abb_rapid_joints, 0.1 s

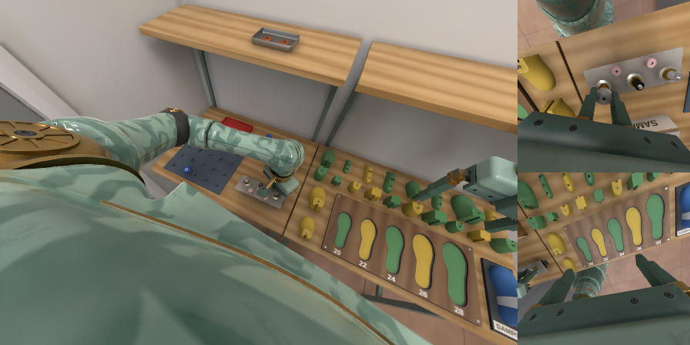R joints 98 55 -93 117 127 -108 96, 406 -242 292, 0 0 -100, 0 -100 0, 110. L joints 52 34 -81 112 87 -108 -90, 343 117 78, 0 0 -100, 35 94 0, 25. Torso joints 434. Base. Head 32 59. Camera 95 36 630, 43 27 -86, 54 -84 0
T_ROB_R: MoveAbsJ [97.7,55.2,-93.3,116.8,127.2,-108.3,96.2], vmax, fine, tool0;
T_ROB_R: g_MoveTo 110.0;
T_ROB_L: MoveAbsJ [51.8,33.7,-81.2,112.1,87.1,-107.7,-90.2], vmax, fine, tool0;
T_ROB_L: g_MoveTo 24.9;
Set_torso [434.1];
Set_base [0.0,0.0,0.0];
Set_head [32.5,59.3];

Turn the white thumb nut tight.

T_ROB_R: MoveAbsJ [97.8,55.3,-93.3,116.9,127.2,-108.4,96.3], vmax, fine, tool0;
T_ROB_L: MoveAbsJ [51.9,33.9,-81.2,112.4,87.2,-107.6,-120.2], vmax, fine, tool0;
T_ROB_L: g_MoveTo 19.1;
Set_base [0.1,0.1,0.0];
